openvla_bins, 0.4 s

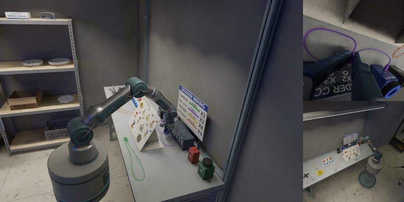R 119 252 1581, -12 70 70, -30 -70 65, 10. Base. Camera 957, 3 -90 -43

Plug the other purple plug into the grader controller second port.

133 128 129 126 129 131 1 128 128 128
